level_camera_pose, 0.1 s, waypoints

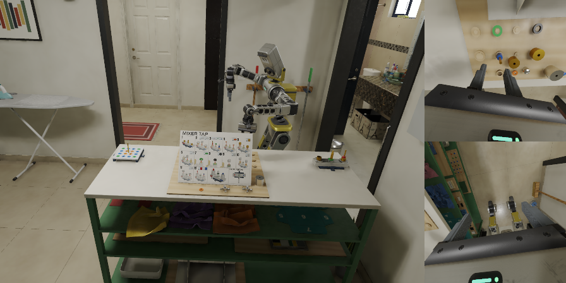R 159 665 2172, 0 100 0, -3 0 100, 110. L 243 771 1593, 0 100 0, -96 0 30, 38. Base. Camera 927, 1 44 90, 100 -3 0
R540666793500600500497500600110 L561693648500600500404500530038 B500500500

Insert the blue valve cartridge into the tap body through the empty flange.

L561693648500600500404500529038 B506500492
